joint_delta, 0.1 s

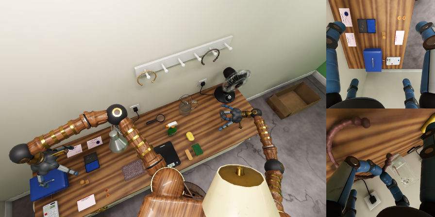R joints 24 58 -65 56 99 -75 -78, 824 -2 992, -7 77 -64, -6 63 77, 1, tips 0 -10 162, 127 0 172, 0 11 162, -118 0 176. L joints 54 112 82 91 -112 -97 -58, -33 849 1377, 0 0 -100, 0 -100 0, 195, tips 0 110 179, 110 0 179, 0 -110 179, -110 0 179. Torso joints 444. Camera 23 233 2357, 44 18 -88, 36 -93 -1

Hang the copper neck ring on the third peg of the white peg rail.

R549439534555525526502499t500507495i503500498m500489492r502500501 L500500500500501501500500
